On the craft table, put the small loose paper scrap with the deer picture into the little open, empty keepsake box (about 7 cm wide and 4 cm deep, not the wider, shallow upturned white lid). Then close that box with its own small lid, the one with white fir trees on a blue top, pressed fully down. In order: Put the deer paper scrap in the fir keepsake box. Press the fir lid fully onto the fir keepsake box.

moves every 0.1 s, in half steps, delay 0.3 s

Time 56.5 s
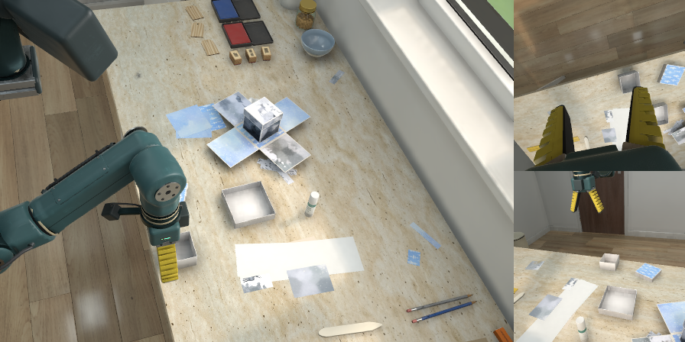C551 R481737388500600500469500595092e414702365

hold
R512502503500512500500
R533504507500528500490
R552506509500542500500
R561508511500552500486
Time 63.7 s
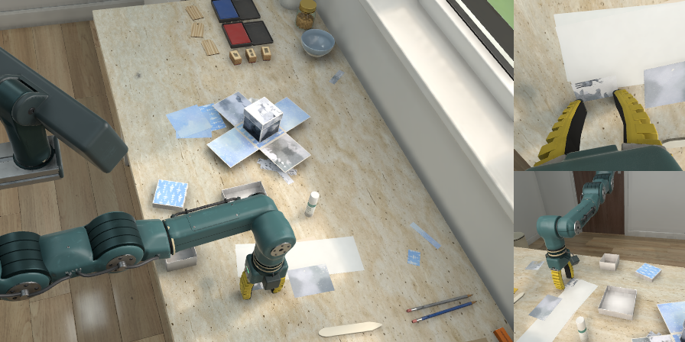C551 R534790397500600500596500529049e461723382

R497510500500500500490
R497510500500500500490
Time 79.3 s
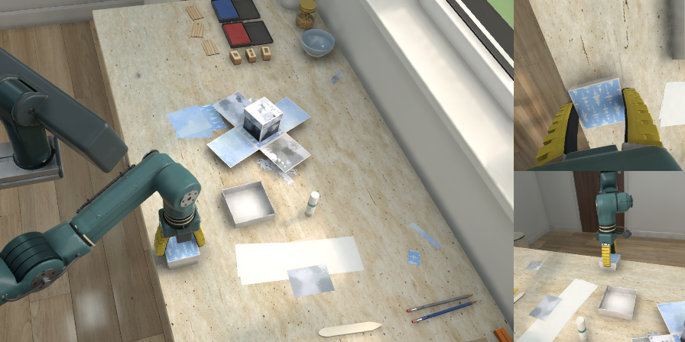C551 R487784419500600500595500533071e424739380

Re503488500
hold
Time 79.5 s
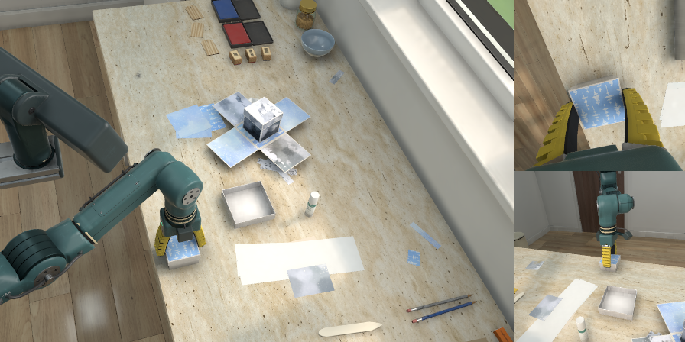C551 R487784418500600500595500532071e424739380

hold
R500504500
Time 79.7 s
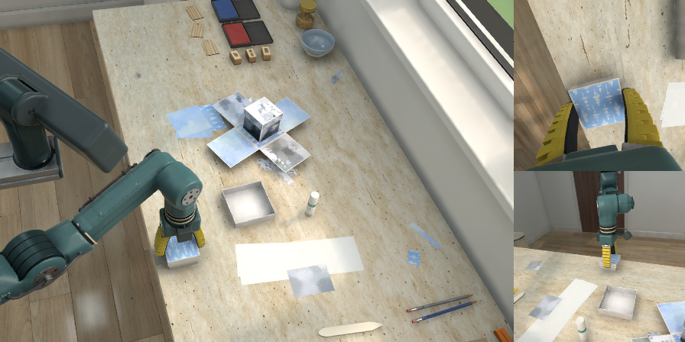C551 R487784419500600500595500532071e424738380

R500506500
hold
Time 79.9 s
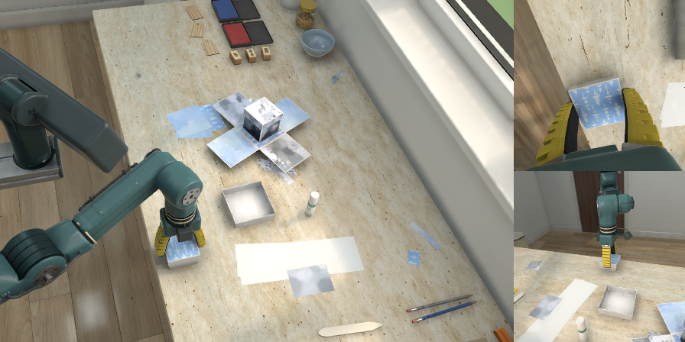C551 R487784418500600500595500532071e424738380

hold
hold
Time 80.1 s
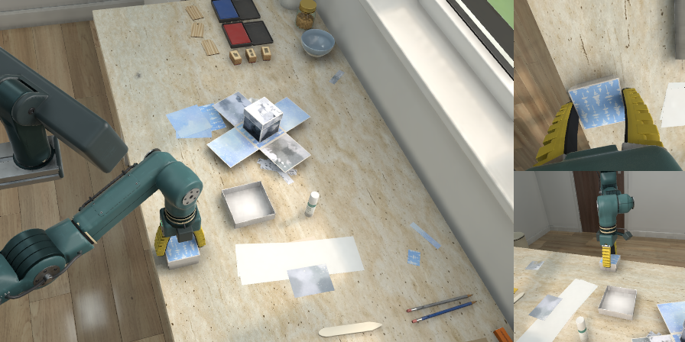C551 R487784419500600500595500532071e424738380

R499502498498500501516
R499498498
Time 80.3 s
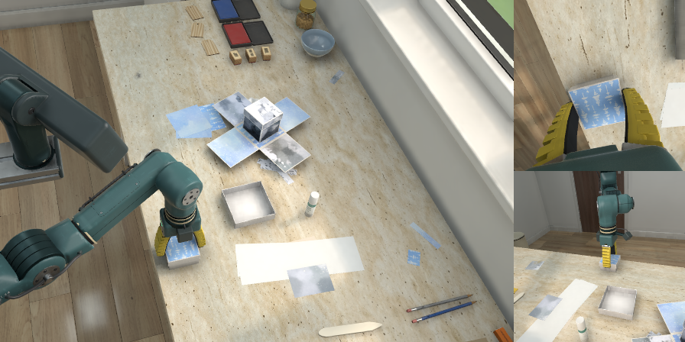C551 R487784419500600500595500532071e424738380

R500482500500500500500
R501464502
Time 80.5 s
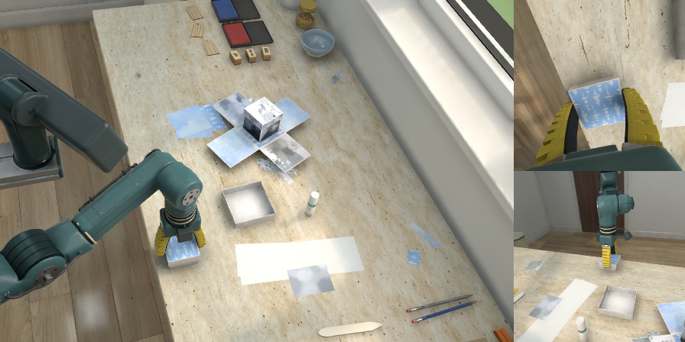C551 R487784419500600500595500532071e424738380

R500446500
R500436500
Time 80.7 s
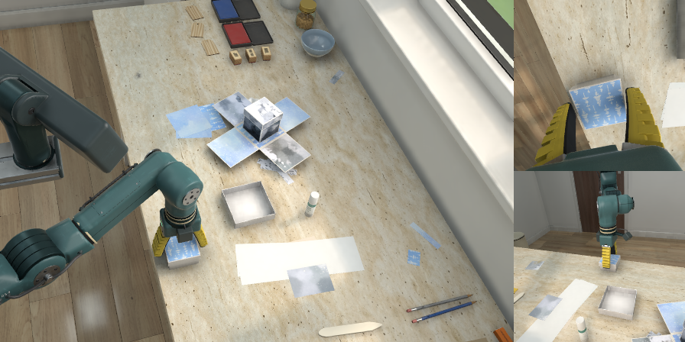C551 R487784418499600500595501532088e424738380

R500444500
R500456500
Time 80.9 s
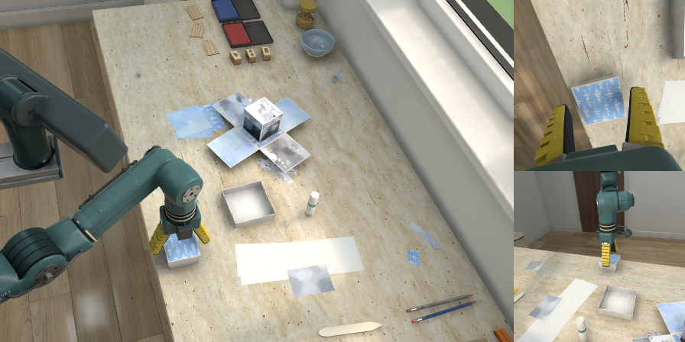C551 R487779418500600500595500532088e424736381

R500474500
R500488500
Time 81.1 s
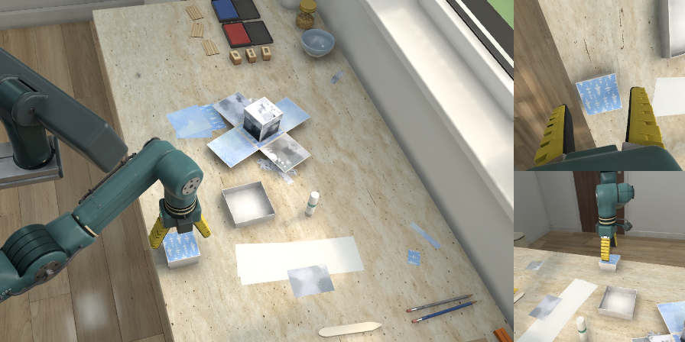C551 R487772418500600500595500532088e425734382

R500496500
R500498500
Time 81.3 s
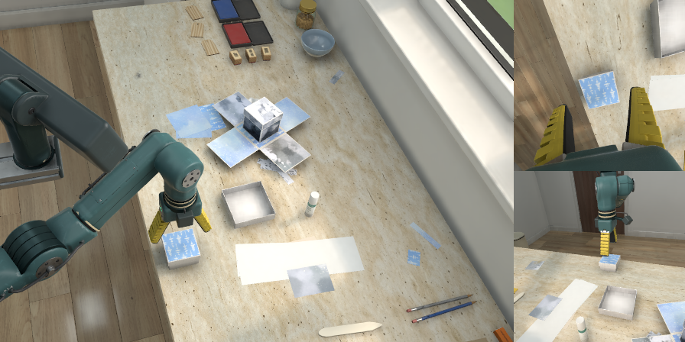C551 R487767418500600500595500532088e426732382

hold
hold
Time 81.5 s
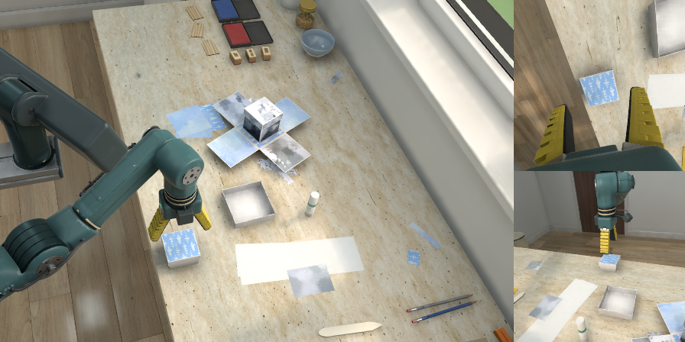C551 R487767418500600500595500532088e426732382

R500500500
hold
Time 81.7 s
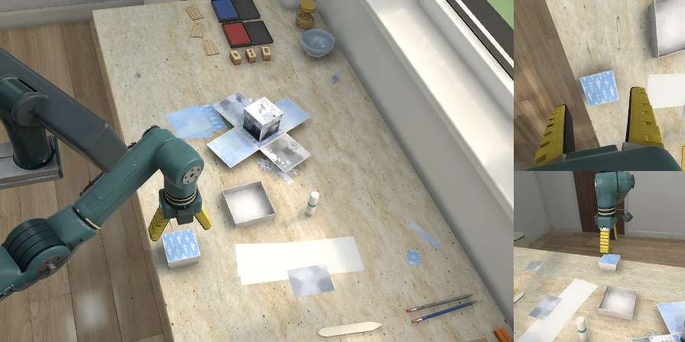C551 R487767418500600500595500532088e426732382

hold
hold
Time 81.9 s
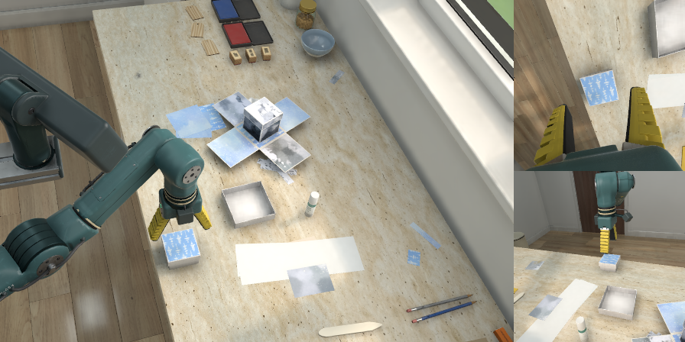C551 R487767418500600500595500532088e426732382

hold
hold
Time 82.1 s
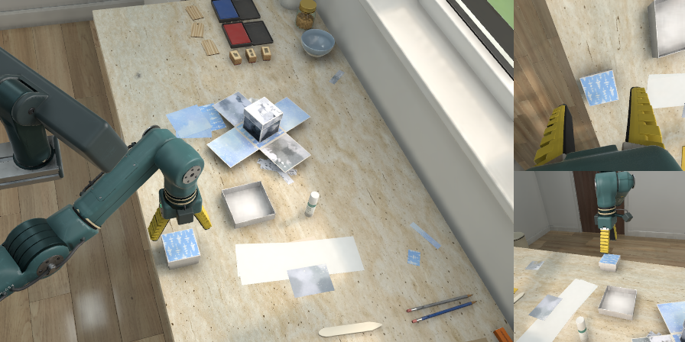C551 R487766418500600500595500532088e426732382

hold
hold
